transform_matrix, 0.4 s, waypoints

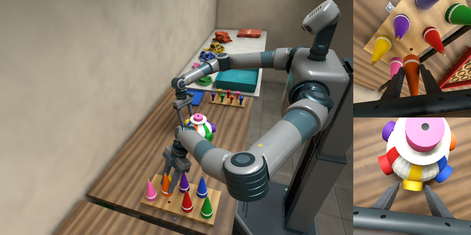R 642 -40 81, -22 13 -97, 50 87 0, 71. L 563 492 141, 24 34 -91, -82 58 0, 44. Base. Camera 285 1012 930, 31 -75 -59, -94 -34 -5
right matrix: -0.837 0.499 -0.223 0.642 0.483 0.867 0.126 -0.040 0.257 -0.002 -0.967 0.081; gripper: 0.071
left matrix: -0.523 -0.817 0.244 0.563 -0.744 0.577 0.338 0.492 -0.417 -0.005 -0.909 0.141; gripper: 0.044
base: 0.000 0.000 0.000

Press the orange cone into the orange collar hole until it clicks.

right matrix: -0.838 0.499 -0.222 0.640 0.483 0.866 0.126 -0.038 0.255 -0.002 -0.967 0.065
left matrix: -0.531 -0.847 0.040 0.578 -0.844 0.532 0.063 0.428 -0.075 0.000 -0.997 0.216; gripper: 0.043
base: 0.000 0.001 0.000
